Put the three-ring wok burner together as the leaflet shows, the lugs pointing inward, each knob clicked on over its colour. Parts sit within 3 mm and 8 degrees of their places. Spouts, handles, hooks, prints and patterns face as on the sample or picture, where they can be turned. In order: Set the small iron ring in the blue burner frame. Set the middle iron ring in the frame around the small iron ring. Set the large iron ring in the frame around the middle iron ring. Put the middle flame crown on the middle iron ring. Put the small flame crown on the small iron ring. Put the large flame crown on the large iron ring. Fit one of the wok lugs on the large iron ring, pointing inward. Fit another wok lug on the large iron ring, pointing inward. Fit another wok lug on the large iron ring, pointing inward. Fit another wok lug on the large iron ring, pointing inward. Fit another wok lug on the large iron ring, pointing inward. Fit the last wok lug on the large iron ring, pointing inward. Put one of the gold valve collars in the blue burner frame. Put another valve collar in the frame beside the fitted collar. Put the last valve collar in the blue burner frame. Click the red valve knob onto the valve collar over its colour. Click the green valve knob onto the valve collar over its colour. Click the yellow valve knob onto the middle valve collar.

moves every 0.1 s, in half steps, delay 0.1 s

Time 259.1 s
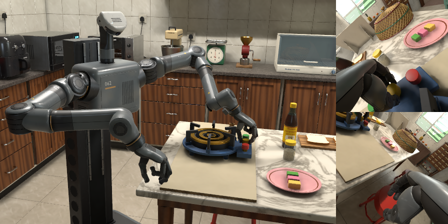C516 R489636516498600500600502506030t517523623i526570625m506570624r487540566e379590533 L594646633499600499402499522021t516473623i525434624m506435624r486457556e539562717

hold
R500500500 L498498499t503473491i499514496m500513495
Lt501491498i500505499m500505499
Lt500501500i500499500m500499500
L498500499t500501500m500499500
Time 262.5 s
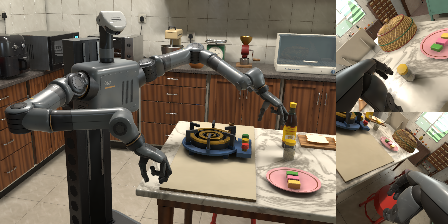C516 R489636516498600500600502506030t517523623i526570625m506570624r487540566e379590533 L625625644499600499409500542090t517507624i528400625m506400625r487460566e539558716

hold
hold
hold
hold
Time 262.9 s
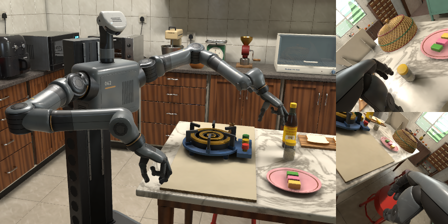C516 R489636516498600500600502506030t517523623i526570625m506570624r487540566e379590533 L625625644499600499409500542090t517507624i528400625m506400625r487460566e539558716

hold
hold
hold
hold
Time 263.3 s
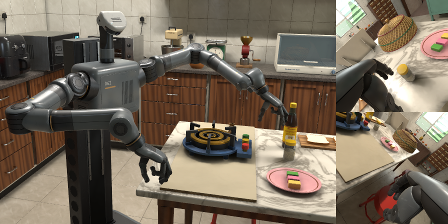C516 R489636516498600500600502506030t517523623i526570625m506570624r487540566e379590533 L625625644499600499409500542090t517507624i528400625m506400625r487460566e539558716

done
